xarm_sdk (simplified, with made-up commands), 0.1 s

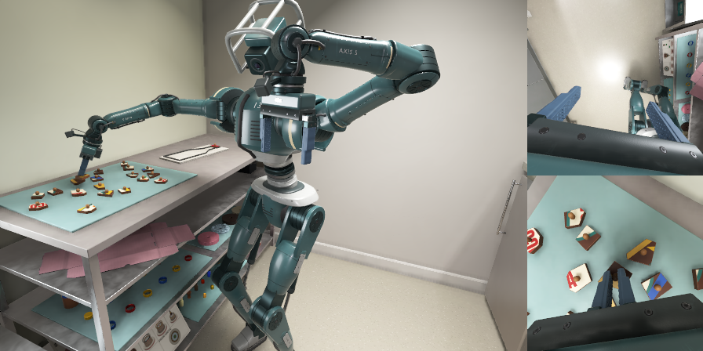R 549 -554 933, 38 -13 -91, -31 -95 0, 11. L 318 375 1180, 0 0 -100, 0 -100 0, 110. Base. Camera 755 809 1335, -62 -71 -32, -76 65 3
right.set_servo_cartesian([549.3, -553.7, 932.7, 179.9, -23.8, -18.0])
right.set_gripper_position(84)
left.set_servo_cartesian([318.1, 375.2, 1179.5, -180.0, -0.1, 0.1])
left.set_gripper_position(850)
base.move(0.0, 0.0, 0.0)

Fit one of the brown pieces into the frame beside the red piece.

right.set_servo_cartesian([516.9, -565.9, 943.7, 179.9, -23.8, -22.5])
right.set_gripper_position(67)
left.set_servo_cartesian([318.1, 375.1, 1179.6, -180.0, -0.1, 0.1])
base.move(-0.2, -0.1, 0.0)
